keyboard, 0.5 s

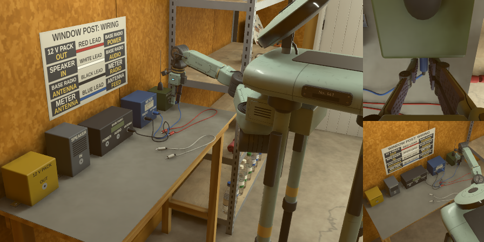R -17 629 1752, -9 100 4, 43 1 90, 20. Base. Camera 1531, 1 39 92, 100 -3 0

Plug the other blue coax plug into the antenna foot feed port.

> d8 f2 s4
